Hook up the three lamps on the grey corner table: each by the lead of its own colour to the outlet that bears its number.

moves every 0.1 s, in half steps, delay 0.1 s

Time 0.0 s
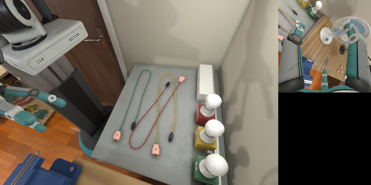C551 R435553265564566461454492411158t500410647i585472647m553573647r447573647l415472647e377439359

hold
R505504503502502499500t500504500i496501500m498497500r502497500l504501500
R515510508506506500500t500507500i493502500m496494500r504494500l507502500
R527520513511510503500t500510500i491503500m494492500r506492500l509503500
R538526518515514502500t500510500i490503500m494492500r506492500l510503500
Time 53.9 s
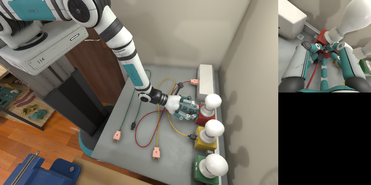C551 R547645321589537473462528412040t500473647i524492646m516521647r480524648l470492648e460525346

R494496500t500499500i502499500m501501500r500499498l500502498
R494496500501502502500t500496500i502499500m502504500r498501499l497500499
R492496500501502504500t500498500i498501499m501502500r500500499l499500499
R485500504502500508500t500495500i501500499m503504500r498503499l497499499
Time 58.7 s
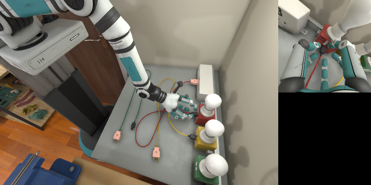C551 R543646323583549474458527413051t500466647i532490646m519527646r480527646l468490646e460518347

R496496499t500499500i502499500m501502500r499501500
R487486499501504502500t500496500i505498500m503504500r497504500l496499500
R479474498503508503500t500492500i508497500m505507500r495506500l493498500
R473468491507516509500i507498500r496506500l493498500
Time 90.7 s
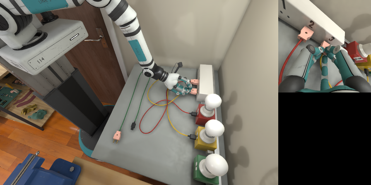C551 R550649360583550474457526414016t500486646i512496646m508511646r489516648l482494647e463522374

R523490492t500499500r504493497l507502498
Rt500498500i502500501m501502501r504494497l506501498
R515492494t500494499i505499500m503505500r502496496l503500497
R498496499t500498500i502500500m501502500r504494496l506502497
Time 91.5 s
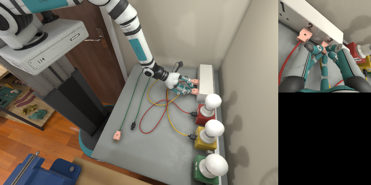C551 R550646360583549474457527414024t500478646i520494646m512517646r490514644l483495645e463519374

Rt500489501i512496501m507510501r488516501l486495502
Rt500492500r489515501
Rr491512501l494498501
Ri502499500r494508502
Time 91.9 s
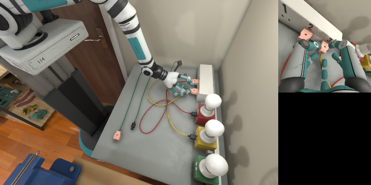C551 R549646360583549474458527414053t500466647i532490647m519527647r479529644l469490647e463519374

R496498501t500499500
R496500501r498502502l499500500
Rr500500501
Rr501498501
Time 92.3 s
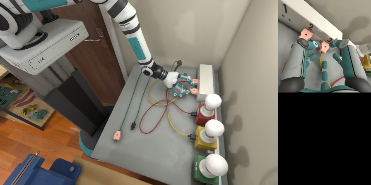C551 R549646360583549474457527414058t500465647i533489647m520528647r475534646l467489647e463519374

Rr501497501
Rr502497501
R491490498r502496501
R479476498501502502500r502496500
R463468494504512505500
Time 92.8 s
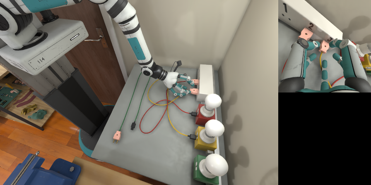C551 R548645360583549474457527414055t500465647i533489647m520528647r478531648l467489647e463517374

R453468488507522510500r501497499
R447472482509530516500r501499499
R445476476509534518500
R444482472511534516500
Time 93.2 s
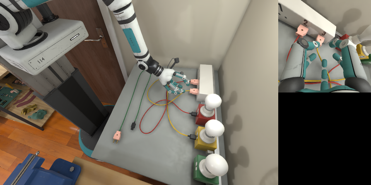C551 R538639357573557464441526423053t500465647i533489647m520528647r479528647l467489647e460505377

R444486470510534514500
R441486469510536514500
R441488469512536513500
R441492467511536511500
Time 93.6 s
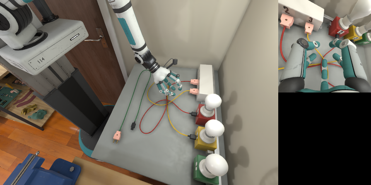C551 R526637350556568452422525443053t500465647i533489647m520528647r479528646l467489647e458497377

R440494463509536510500
R440494463508538508500
R439496461507538504500
R439496459505538503500
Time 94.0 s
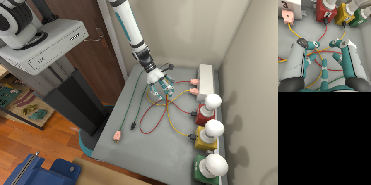C551 R513636343538574445408523467053t500465647i533489647m520528647r479528646l467489647e456493374

R437498459503538503500
R437502459501538502500
R437504459496538501500
R437504459494538500500
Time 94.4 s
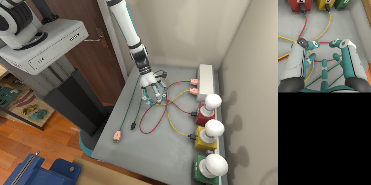C551 R500637334521576438403522494053t500465647i533489647m520528647r479528646l467489647e456492372

R439504461491538498500
R441508460489538499500
R443510460488536501500
R443512460487536504500
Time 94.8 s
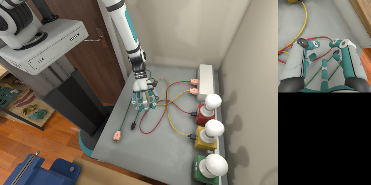C551 R487638326503571430405524519053t500465647i533489647m520528647r479528646l467489647e458496369

R444514462487536504500
R449518466487532504500
R459520472487528504500
R469520479488522503500
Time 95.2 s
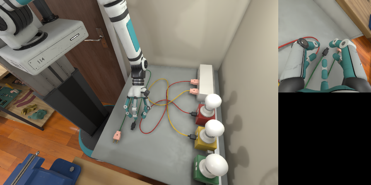C551 R475642318483564425411524540053t500465647i533489647m520528647r479528646l467489647e460504365

R482518486492516502500
R490512494496510501500
R495504497
hold
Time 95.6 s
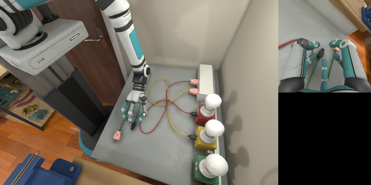C551 R472645315474560424416525548053t500465647i533489647m520528647r479528646l467489647e461509364

hold
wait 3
R500498500
hold
hold
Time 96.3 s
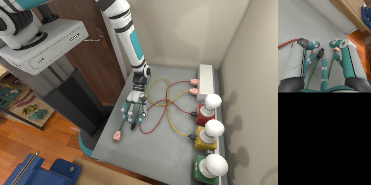C551 R472645315474560424416525548053t500465647i533489647m520528647r479528646l467489647e461509364

R498500499
hold
R497500497
R487510491
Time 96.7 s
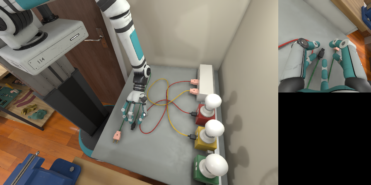C551 R472645315474560424416525548053t500465647i533489647m520528647r479528646l467489647e461509364

R479522483500498500500
R482528486
R490524494t500502500i498501500m499497500r501499500l502501500
R498514501t500505500i494502500m496495500r503496500l505502500
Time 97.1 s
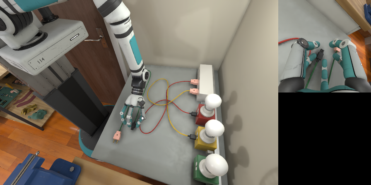C551 R469651313475560424415525547053t500465647i533489647m520528647r480528646l468489647e462514362

R498508501t500508500i491503500m494492500r505493500l508503500
R496506499t500510500i489504499m496495499r507491500l508504500
R496506501t500505500i494502499m496495499r503496500l504503500
R497506503t500505500i495502500m497496500r499500500l498501500
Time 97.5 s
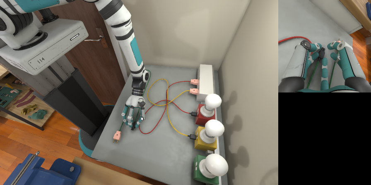C551 R470652313475560424415525547035t500475647i523493646m515521647r485522647l477490646e462515363

R499504502t500502499i497501499m497496499r502495498l502504499
R498504501t500505498i493502497m496493497r505491497l506506498
R498502501t500505498i493502497m496494497r505491497l506506498
Rr504492497
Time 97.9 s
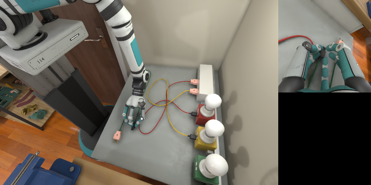C551 R470653314475560424415525547025t500480645i517494644m511515645r489520646l483489645e462516363

R496498499i497501499m498497499r502492497
R496488499t500502499i498501499l503507498
R498474499r501492497
R499462498t500497502i506498503m504505503r497497501l496503502
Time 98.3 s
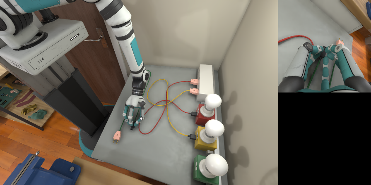C551 R470651314475560424415525547020t500482644i514496643m509512644r490520646l483489645e462514363

R498458499
R498470501r496496500l495504502
Rm501502501r498495499l497505501
Rr498494499l499506501
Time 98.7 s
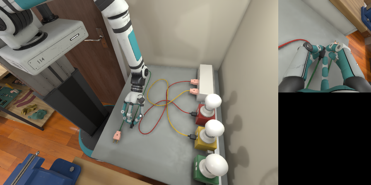C551 R470645314475560424415525547028t500479646i520494646m513517646r487521648l478489648e461508363

Rl500508499
Rr499493498
Rr500492497l503508498
Rl504508497
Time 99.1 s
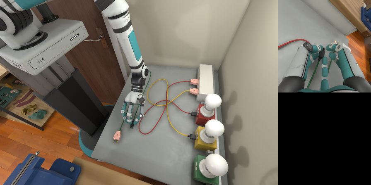C551 R470645314475560424415525547029t500479646i520493646m512517647r486521648l476491648e461508363

Rr501491497l505509497
R498498499r501491497
Rr500490496l506510496
Rr500489496
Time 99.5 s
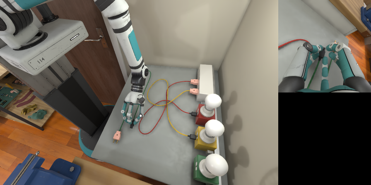C551 R470645314475560424415525547028t500479646i520493646m512517647r487521648l476491648e461508363

Rt500501500i499500500m499499500r501491497l505507497
R501490496500494500500m499498499r501494498l505504498
R507480490500484500500t500504498i494502497m496495497r503491496l509505496
R515472479500474500500t500504497i493502496m496494496r504490495l510506495
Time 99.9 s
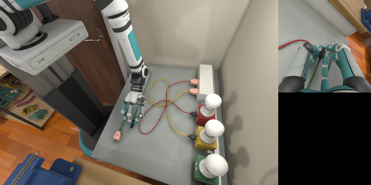C551 R471643313479560423413524543025t500480646i518494646m511515646r489520647l479490647e461506363

R523468471499466498500t500504498i494502497
R529470463502464499500r502491497
R532476460500462500500m499499500
R534482459499462498500
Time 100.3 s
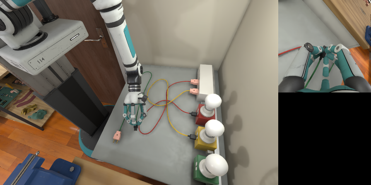C551 R478637305499560420405524519017t500484644i513496643m508511643r492519646l483489645e458500358

R532486460499462498500
R534488459500462500500
R534490457500462500500
R534494457501462498500
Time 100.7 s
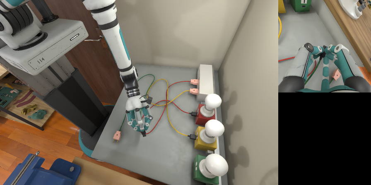C551 R486635297521560423403524492017t500484644i513496643m508511643r493519646l483489645e456497349

R534496457501462498500
R536498457500462500500
R536498457500460500500
R536500457499460498500
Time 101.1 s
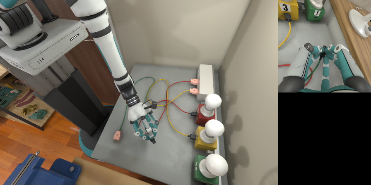C551 R495635288542560432409524466017t500484644i513496643m508511643r492519646l483489645e452497338

R536502457501462498500
R536506457501462498500
R536506457501462498500
R536508459502462499500
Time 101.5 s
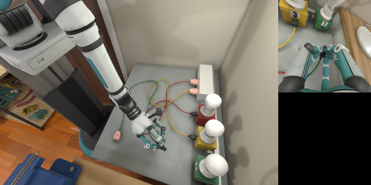C551 R504636280559560446422525443017t500484644i513496643m508511643r492519646l483489645e446499325

R538510458500460500500
R538514458499460498500
R537516461501462498500
R532518466502466499500
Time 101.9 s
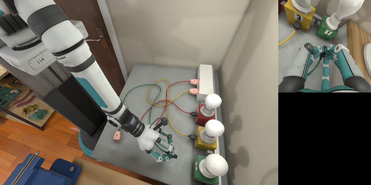C551 R513640272572560465441525423017t500484644i513496643m508511643r492519646l483489645e441506315

R527518472500472500500
R522520481500482500500
R518520489
R511512495
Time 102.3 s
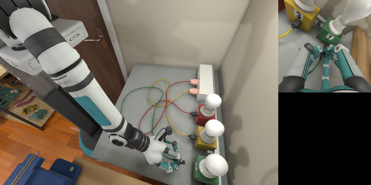C551 R518644268576560475452525416017t500484644i513496643m508511643r492519646l483489645e440513311

hold
hold
Rl503507498
hold
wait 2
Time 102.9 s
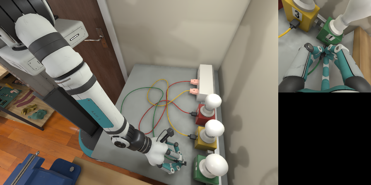C551 R519645267576560475452525416017t500484644i513496643m508511643r492519646l483489645e440514311

R499498502
hold
hold
hold
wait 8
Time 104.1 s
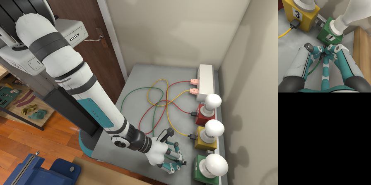C551 R519645268576560475452525416017t500484644i513496643m508511643r492519646l483489645e440514311

hold
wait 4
R515510496494504502500
R529520492488508503500
R531518493490506503500
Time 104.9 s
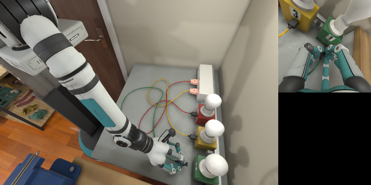C551 R522647266574560471450522416017t500484644i513496643m508511643r492519646l483489645e442517313

R525506493
R517500493
R510498497
R508498498
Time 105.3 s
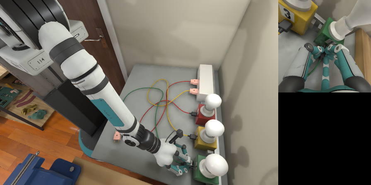C551 R526648265574560469449520416017t500484644i513496643m508511643r492519646l483489645e443520314

R506498498
R506498498
R505496496
hold
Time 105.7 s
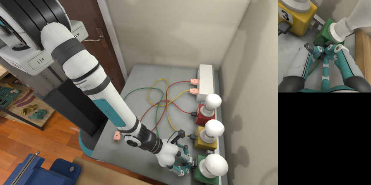C551 R527649265574560469449520416017t500484644i513496643m508511643r492519646l484489645e444521314

hold
hold
R502494499498500492500l503507498
R502492499496498485500t500502499i497501498m498498498r502489495l506508496
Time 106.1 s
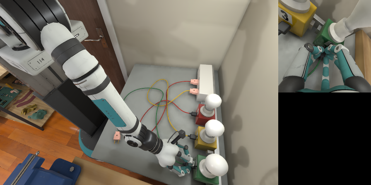C551 R528648265575559469449520416017t500484644i513496643m508511643r492519646l484489645e444521314

R498496499495496481500m498497498
R498498499495496481500t500502499l506508496
R498500499495498481500r502489495
R498500501495498483500
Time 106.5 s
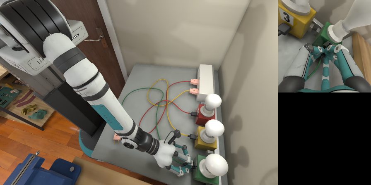C551 R528648265582548469454524415014t500486643i511496642m506509642r493519645l485489644e443526312

R498502501498498486500
R499500498499496490500
R503498497500494494500
R505496495499492496500
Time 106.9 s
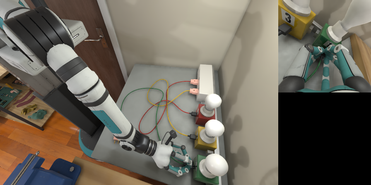C551 R527648265586541471458526413014t500486643i511496642m506509642r494519645l485489644e441530311

R506496492501490498500
R507498494501490498500r500489496
R506498498502500499500
R505498503502510499500
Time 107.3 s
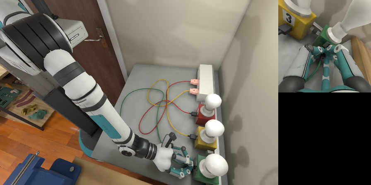C551 R528648264588541475462527412013t500486643i511496642m506509642r494518645l485489644e440531310

R506496507499514498500
R506496507499512498500
R506498498500500500500
R502498493500488500500
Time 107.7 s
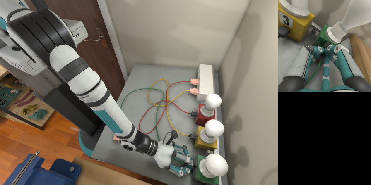C551 R529648265586541470457528414013t500486643i511496642m506509642r495518644l486489644e442530312

hold
hold
R504496499500498500500
hold
